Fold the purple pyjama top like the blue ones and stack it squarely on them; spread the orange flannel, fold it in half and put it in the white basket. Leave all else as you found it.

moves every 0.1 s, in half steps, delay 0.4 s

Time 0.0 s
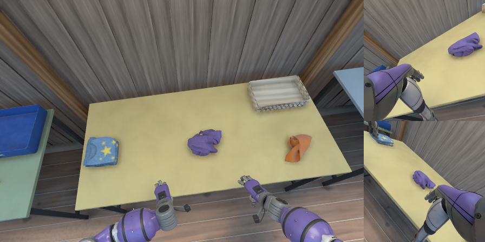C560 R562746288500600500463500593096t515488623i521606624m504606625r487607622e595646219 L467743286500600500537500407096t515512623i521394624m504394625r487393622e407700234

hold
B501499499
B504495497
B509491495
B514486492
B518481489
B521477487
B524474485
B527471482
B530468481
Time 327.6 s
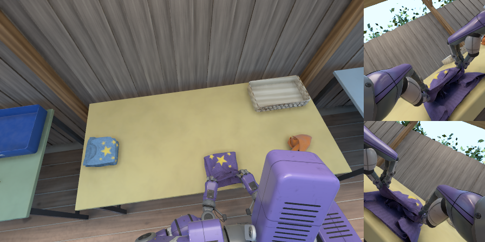C560 R562776316475575561471434570000t512535625i522547625m501550627r487547622e650749238 L526776310511575565487566426000t515464625i522450626m504453626r488453622e449740234

R502514490 L500512492501500499500
R500508494 L500508494
hold
hold
hold
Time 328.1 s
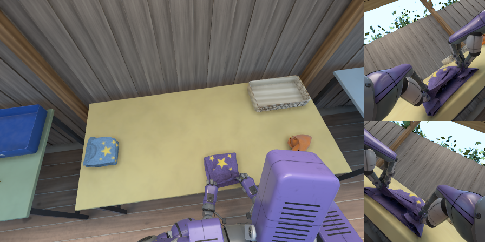C560 R563780313474573563472432568000t512535625i522547625m501550627r487547622e649748234 L526780307511574567488568427000t515464625i522450626m504453626r488453622e449741231

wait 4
Rt506532486i497485492m503490494r500502500 Lt503468485i497518491m501508494r499497500
R500498500t504514494i499502500m502502497r500508500 L500498500499500501500t501487494i499500499m500494499r500493500
R500498500499500499500t503492500i500520502m502520501r499522500 Lt500508499i500483501m499481500r499475502
R500498500t503484500i500524500m502517499r499521501 L500496500497500500500t499517500i499483499m499479501r500473502
R500498500497500500500t502480501i499522499m502515499r501513500 Lt499521501i499480498m499482499r500481500
R500496500497500500500t500487500m501510498r501509499 L500498500497500500500t499514501m500489500r501494498
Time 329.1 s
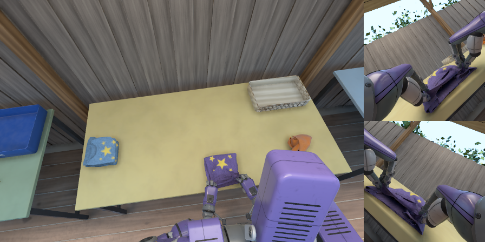C560 R563781312474573563472432568000t512536625i522548625m501550627r487548622e649748233 L526781306511573567488568428000t516463625i522449626m505452626r487452622e450741231

Rt500496500i499504500m501506500r501505499 L500498500t500504500i500494500m500495499
R500498500499500499500i500499500 L500496500499500501500r500500499
R500498500497500497500t500501500 Li500501501
R500496500 L501498501497500500500
R500496500497500500500 L501498501i500501500
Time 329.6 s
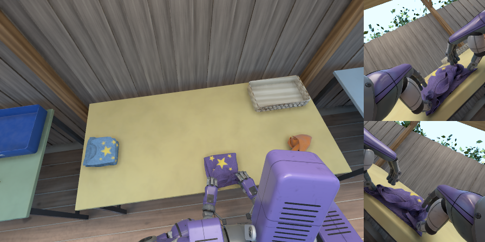C560 R563781312474575561472434569038t515520624i521575625m504572625r487571622e649748234 L526780306511575565488566426039t515481624i521426624m504428625r488427622e449740231

R500498500497500500500 L500496500497500500500
hold
hold
hold
R501498496499500499500 L501500496497500500500
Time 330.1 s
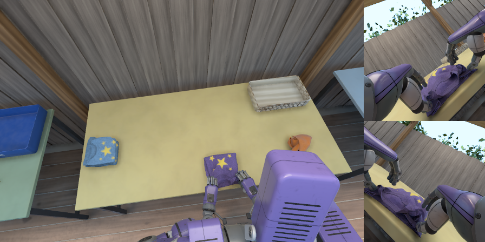C560 R563780312475576560471435571038t515520624i521573625m504574626r487573622e650748234 L527780306511576564487565425038t515480624i521427625m504427625r487426621e449740231

R502496490494500497500 L502498490496500501500
R502496487493500498500 L502496487493500501500
R500498486494500497500 L500496486493500501500
R500498486494500497500 L502496487494500500500
R502496487494500497500 L502496487496500501500
hold
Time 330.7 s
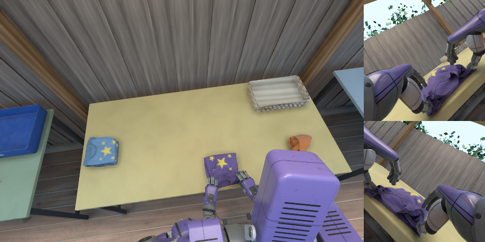C560 R563780311476578558470437572038t515520624i521573625m504574626r487573622e650748234 L527779305511578562487563423038t515480624i521427625m504427625r487426621e449740231

R500500497 L500500497
hold
hold
Ri500501500
Rt515505501i501512501m500504501r500501500
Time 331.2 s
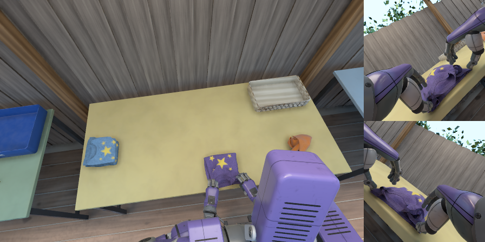C560 R563779308478581554469441575038t515520624i521573625m504574626r487573622e651747234 L527779301510581558487559421038t515480624i521427625m504427625r487426621e448739230

Rt540526493i502533497m499526503r499512501
Rt551547477i504555484m499551497r498530500
Rt537563461i504553475m500565482r496558485
Rt503563454i503534479m501552476r496556477
Rt486543469m501525484r498534482
Rt490518485i501508492m500510491r499513490
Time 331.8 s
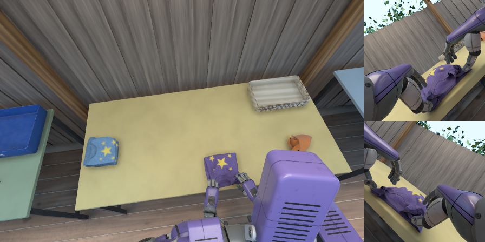C560 R563779308478581554469441575044t542532623i522594625m504588629r487580622e651747234 L527779301510581558487559420038t515480624i521427625m504427625r487426621e448739230

Rt494506496m500506494r500506495
R499500504499502501500t497501500r499505495
R487508527497506500500r500504496
R476516550496512499500e456538532
R473518562494514497500r500501499e445542541
